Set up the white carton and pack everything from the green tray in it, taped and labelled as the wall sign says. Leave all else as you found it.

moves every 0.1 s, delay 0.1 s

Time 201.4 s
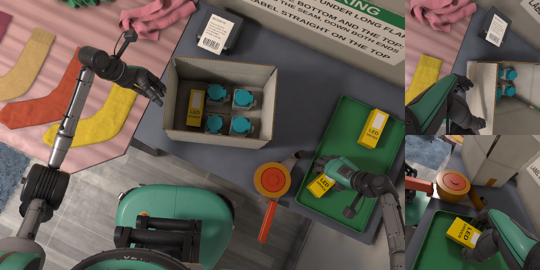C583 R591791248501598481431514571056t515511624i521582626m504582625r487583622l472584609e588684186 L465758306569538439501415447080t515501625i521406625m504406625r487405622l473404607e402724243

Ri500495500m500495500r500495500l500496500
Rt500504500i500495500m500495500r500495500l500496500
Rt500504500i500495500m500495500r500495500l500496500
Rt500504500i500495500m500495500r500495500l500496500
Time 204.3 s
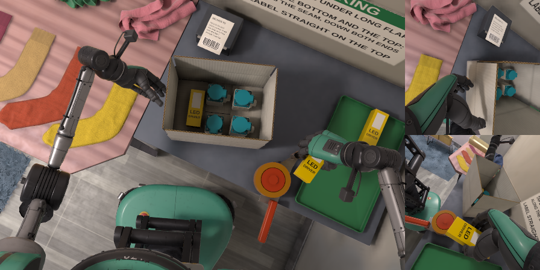C583 R567747261506598480417516553041t516517624i521574626m504574625r488572622l472570609e589671182 L465758306569538439501415447080t515501625i521406625m504406625r487405622l473404607e402724243

R459467521500492501500t499508499r500498499
R458470522500492501500e496521530
R457472523500492500500
R455474523500492500500
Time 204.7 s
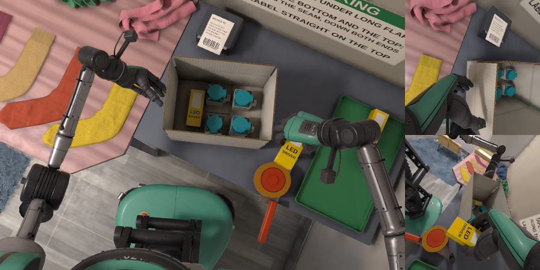C583 R548732272509598481410516541041t515517624i521574626m504574625r488572621l472570609e587682195 L465758306569538439501415447080t515501625i521406625m504406625r487405622l473404607e402724243

R453478523500492501500
R452482524500492501500
R451487525500491501500
R451493525500491500500
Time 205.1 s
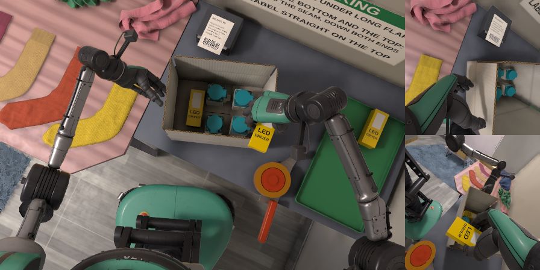C583 R528723282510598482406516530041t515517624i521573626m504574625r488572621l472570609e579690215 L465758306569538439501415447080t515501625i521406625m504406625r487405622l473404607e402724243

R451498525501492500500
R451504525501492501500
R451510525501491501500e466505536
R453517524501492500500
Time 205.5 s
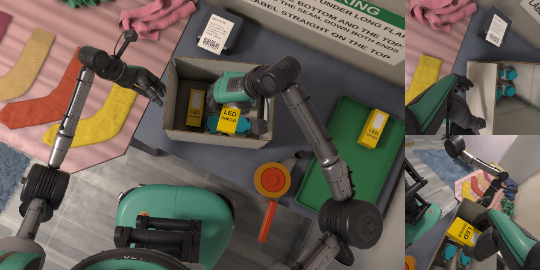C583 R507723293512598483403515518041t515517624i521574626m504574625r488572621l472570609e565694232 L465758306569538439501415447080t515501625i521406625m504406625r487405622l473404607e402724243

R457523523501493500500
R467533518501494501500
R478540512502496501500
R490547505
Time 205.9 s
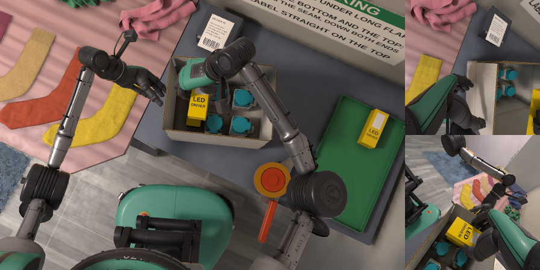C583 R492732301514598485401515508041t515517624i521574626m504574625r488572621l472570609e554696240 L465758306569538439501415448080t515501625i521406625m504406625r487405622l473404607e402724243

R498550501501499500500
R502549500
R502547500r500499500
R501545500e495513496
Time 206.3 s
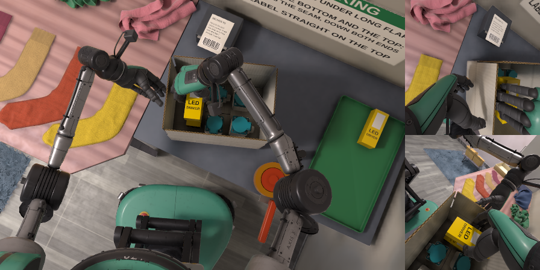C583 R489753302514598486401515506041t515517624i521574626m504574625r488572621l472570609e549704240 L465758306569538439501415447080t515501625i521406625m504406625r487405622l473404607e402724243

R500544499e493512497
R501539500e492512497
R501534500e491510498
R501526499
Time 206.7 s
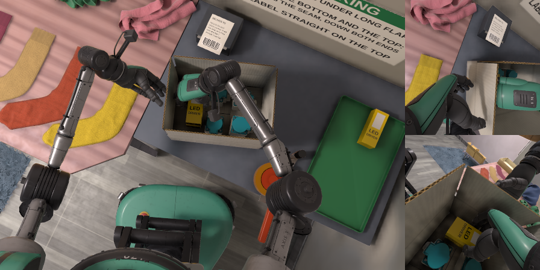C583 R489773302514598486401515507041t515517624i521574626m504574625r488573622l472570609e545710238 L465758306569538439501415447080t515501625i521406625m504406625r487405622l473404607e402724243

R500518499
R500513500
R500510500
hold
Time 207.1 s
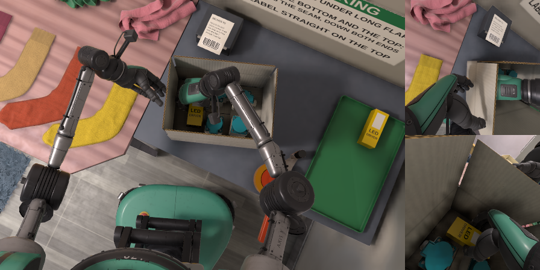C583 R489781302513598486401514507041t515517624i521573626m504574625r488573622l472570609e542712238 L465758306569538439501415447080t515501625i521406625m504406625r487405622l473404607e402724243

R500502499
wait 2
R500500500500500500500
hold
R500500500
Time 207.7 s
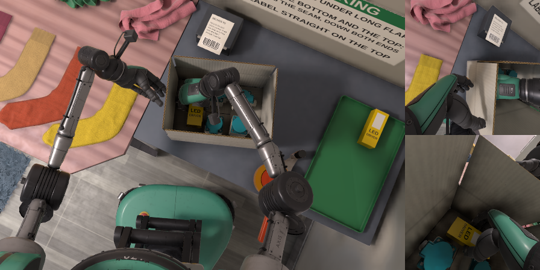C583 R489781303513598487401514507041t515517624i521573625m504573625r488572622l472570609e542712238 L465758306569538439501415447080t515501625i521406625m504406625r487405622l473404607e402724243

hold
R500500500500500500500
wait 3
Rt500507499i500497499m500499500
Rt500502500i500499500m500499500r500499500
Rt500499500i500501500m500501500r500501500l500501500
Rt500499500i500501500m500502500r500502500l500502500
Rt500498500i500502500m500503500r500503500l500503500
Rt500498500i500503500m500503500r500503500l500503500
Rt500494500i500507500m500507500r500508500l500508500
Rt500496500l501510500
Rt500498500r500506500
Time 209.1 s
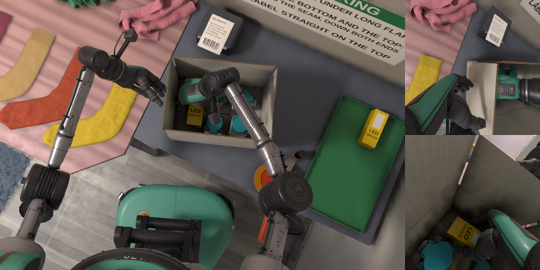C583 R489781303513598487401514507053t515512624i521579625m504580625r488579622l472577610e542712238 L465758306569538439501415447080t515501625i521406625m504406625r487405622l473404607e402724243

Ri500502500l500506500
R500496500
R500484500
R500470500
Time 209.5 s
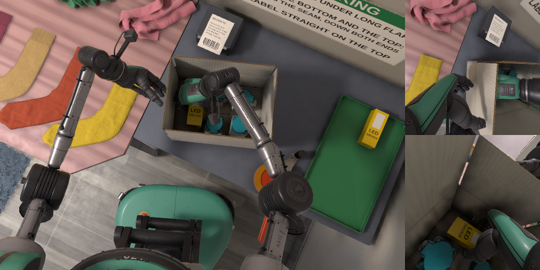C583 R489780302513598487401514507056t515511624i521582625m504582625r488583622l472585610e544712238 L465758306569538439501415447080t515501625i521406625m504406625r487405622l473404607e402724243

R500457499
R500449499
R500445500
R499445500
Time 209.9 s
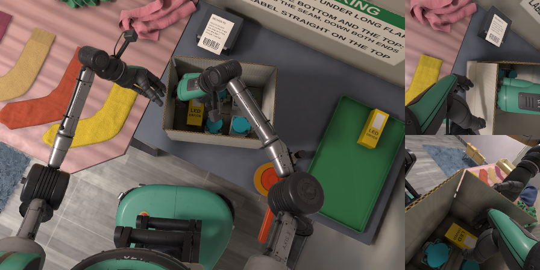C583 R489761302513598487401514507056t515511624i521582625m504582625r488583622l472585610e549706238 L465758306569538439501415447080t515501625i521406625m504406625r487405622l473404607e402724243

R499445500e507479507
R500448500499502500500e507479506
R502459500500509500500
R504472500502516501500
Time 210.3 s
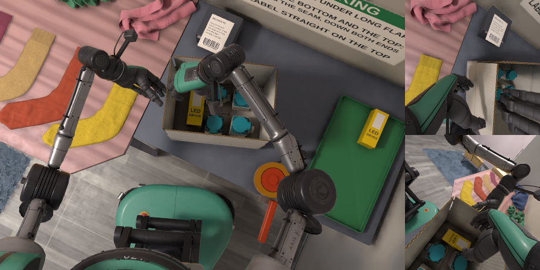C583 R489739302513598487401514509056t515511624i521582625m504582625r488583622l472585610e553698240 L465758306569538439501415448080t515501625i521406625m504406625r487405622l473404607e402724243

R506479500503518501500
R508482501503518501500
R509485502502519501500
R511487502502519501500
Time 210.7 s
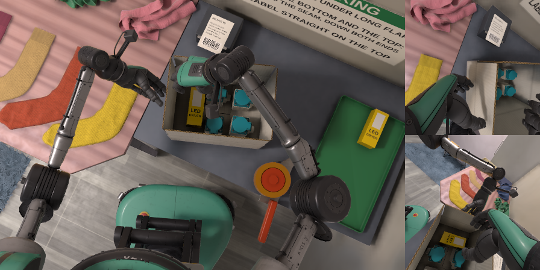C583 R492730303508599488407512536056t515511624i521582625m504582625r488583622l472585610e560697236 L465758306569538439501415447080t515501625i521406625m504406625r487405622l473404607e402724243

R512488503503518501500
R514490503503518501500
R516492503503519502500
R517493504503519502500
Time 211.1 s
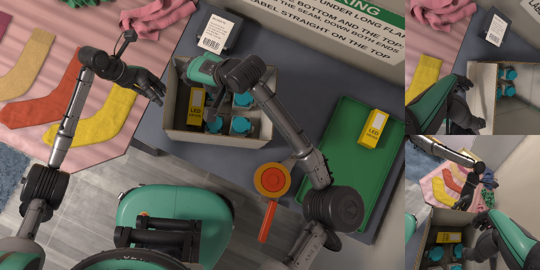C583 R497725304503599490421509560056t515511624i521582625m504582625r488583622l472585610e566696230 L465758306569538439501415448080t515501625i521406625m504406625r487405622l473404607e402724243

R518494504502518501500
R519495505502518501500
R520496505503518502500
R522498505503518502500e513494486
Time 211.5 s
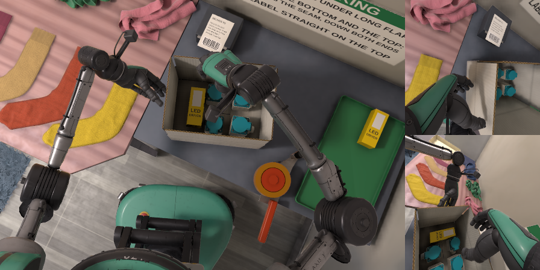C583 R505723306499600494440504580056t515511624i521582625m504582625r488583622l472585610e571695225 L465758306569538439501415448080t515501625i521406625m504406625r487405622l473404607e402724243

R523500505502518501500
R524500505502519501500
R525501505503519502500
R526503505503518502500
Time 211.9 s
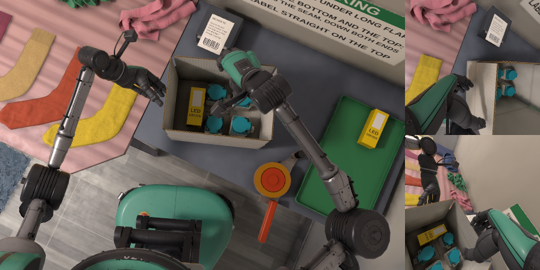C583 R513723308495600497461501592056t515511624i521582625m504582625r488583622l472585610e575693221 L465758306569538439501415447080t515501625i521406625m504406625r487405622l473404607e402724243

R527504504502518502500
R527505504502518502500
R528506504502519502500
R529507504502519502500
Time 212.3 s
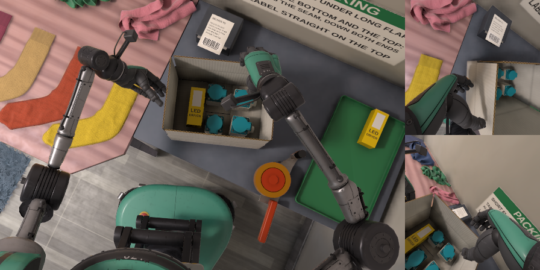C583 R526725311491600503491496599056t515511624i521582625m504582625r488583622l472585610e579693214 L465758306569538439501415447080t515501625i521406625m504406625r487405622l473404607e402724243

R530508504502518502500
R530510503502518501500
R531510503503519501500
R531511502503519502500
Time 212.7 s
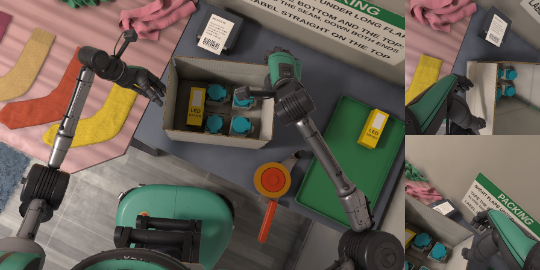C583 R539729313490599509518493598056t515511624i521582625m504582625r488583622l472585610e581693209 L465758306569538439501415447080t515501625i521406625m504406625r487405622l473404607e402724243

R532511501502518502500
R532512501501518502500
R532513500502518502500
R533514500502519502500
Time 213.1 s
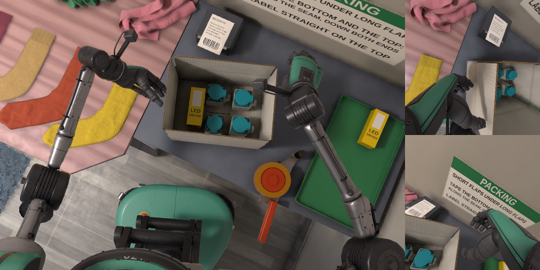C583 R553734314490598515545491589056t515511624i521582625m504582625r488583622l472585610e582693206 L465758306569538439501415447080t515501625i521406625m504406625r487405622l473404607e402724243

R533515499502519502500e502499496
R533515498502519502500
R534516497502518502500
R534516496501518502500
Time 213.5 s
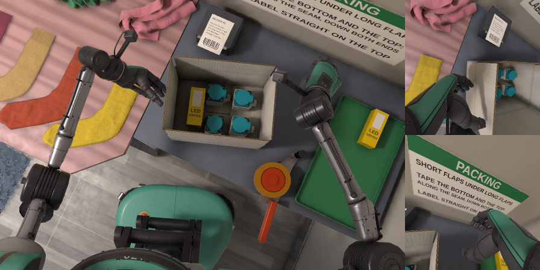C583 R567740314492598520568491573056t515511624i521582625m504582625r488583622l472585610e583693204 L465758306569538439501415447080t515501625i521406625m504406625r487405622l473404607e402724243

R534517495501519502500
R534517495501519502500
R534518493501518502500
R533518492502518502500
